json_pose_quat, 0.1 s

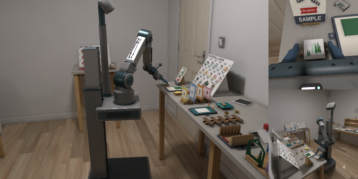R 429 457 35, 74 11 -67, 14 -99 0, 77. Base. Camera 90 -1500 564, 3 96 -29, 100 -4 -3
{"arm": {"position": [0.429, 0.457, 0.035], "rotation": [0.031, -0.911, -0.063, -0.407], "gripper": 0.077}, "base": [0.000, 0.000, 0.000]}

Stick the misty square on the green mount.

{"arm": {"gripper": 0.054}}
